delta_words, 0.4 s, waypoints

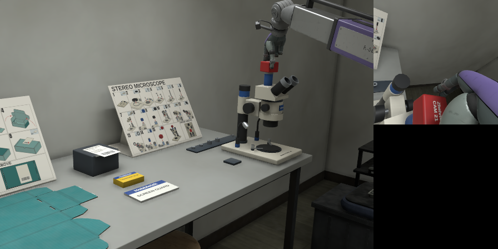R 329 162 1648, 1 100 -1, -1 1 100, 81, tips 15 -1 122, 24 95 122, 7 95 123, -8 32 78, -18 32 70. Base. Camera 530, 1 24 97, 100 -3 0

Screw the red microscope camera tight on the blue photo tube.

R up 1 away 1 tipaway 1 ccw 30 tipleft 1 close 22t500512500i500488501m500488500r500500499l500500500 B500500500
